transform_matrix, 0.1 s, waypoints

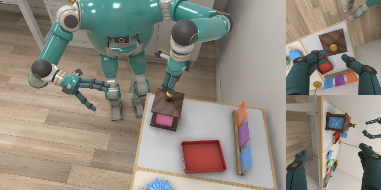R 507 -143 947, 42 81 -41, 0 46 89, 126, tips 0 -75 146, 12 74 147, -12 74 147. L 552 134 1039, 0 -1 -100, -74 67 -1, 37, tips 0 29 145, 12 -24 146, -12 -24 146. Base. Camera 1018 -67 1691, -55 11 -83, 17 98 1
right matrix: -0.907 -0.004 0.421 0.507 0.373 0.459 0.807 -0.143 -0.197 0.888 -0.415 0.947; gripper: 0.126; thumb: 0.000 -0.075 0.146; index: 0.012 0.074 0.147; middle: -0.012 0.074 0.147
left matrix: -0.671 -0.742 0.001 0.552 -0.742 0.671 -0.011 0.134 0.008 -0.008 -1.000 1.039; gripper: 0.037; thumb: 0.000 0.029 0.145; index: 0.012 -0.024 0.146; middle: -0.012 -0.024 0.146
base: 0.000 0.000 0.000

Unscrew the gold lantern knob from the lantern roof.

right matrix: -0.870 -0.299 0.393 0.515 0.143 0.608 0.781 -0.103 -0.472 0.736 -0.485 0.947
left matrix: -0.678 -0.735 0.006 0.554 -0.735 0.678 -0.002 0.133 -0.003 -0.006 -1.000 1.022; thumb: 0.000 0.029 0.146; index: 0.012 -0.028 0.147; middle: -0.012 -0.028 0.147
